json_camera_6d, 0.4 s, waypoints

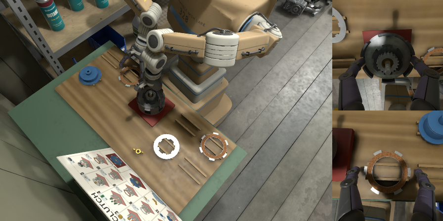R -168 -182 1117, -38 71 59, -73 -63 29, 126, tips 0 -75 146, 0 74 146. L -64 -61 995, -10 50 86, -73 -62 28, 106, tips 0 62 146, 0 -61 147. Base. Camera 970, 2 -44 -90
{"right": {"position": [-0.168, -0.182, 1.117], "rotation": [-0.573, 0.315, -0.756, -0.725, -0.625, 0.289], "gripper": 0.126, "thumb": [0.000, -0.075, 0.146], "index": [0.000, 0.074, 0.146]}, "left": {"position": [-0.064, -0.061, 0.995], "rotation": [-0.679, 0.597, -0.427, -0.728, -0.624, 0.284], "gripper": 0.106, "thumb": [0.000, 0.062, 0.146], "index": [0.000, -0.061, 0.147]}, "base": [0.000, 0.000, 0.000]}

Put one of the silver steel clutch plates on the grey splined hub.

{"right": {"position": [-0.168, -0.174, 1.133], "rotation": [-0.579, 0.312, -0.753, -0.719, -0.631, 0.292], "gripper": 0.122, "thumb": [0.000, -0.070, 0.146], "index": [0.000, 0.068, 0.146]}, "left": {"position": [-0.062, -0.070, 0.961], "rotation": [-0.679, 0.595, -0.430, -0.728, -0.623, 0.287], "gripper": 0.120, "thumb": [0.000, 0.070, 0.146], "index": [0.000, -0.069, 0.147]}, "base": [0.000, 0.000, 0.000]}
